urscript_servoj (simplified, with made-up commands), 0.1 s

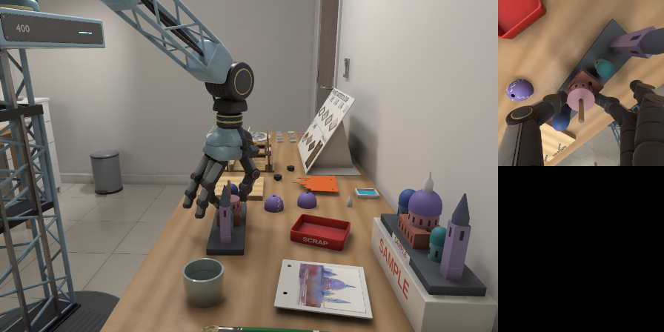R joints 43 87 55 107 85 -55 15, 637 17 77, -3 2 -100, -65 -76 0, 46, tips 0 -36 176, 30 95 176, 0 33 178, -30 97 176. Torso joints 772. Base. Camera 912 -757 410, -27 92 -30, 96 28 -1
servoj([0.7523, 1.5103, 0.9631, 1.8739, 1.4752, -0.9644, 0.2538])
rq_move(178)
set_thumb([0.000, -0.036, 0.176])
set_index([0.030, 0.095, 0.176])
set_middle([0.000, 0.033, 0.178])
set_ring([-0.030, 0.097, 0.176])
set_torso([0.772])
set_base([0.000, 0.000, 0.0000])

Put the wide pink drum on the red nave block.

rq_move(176)
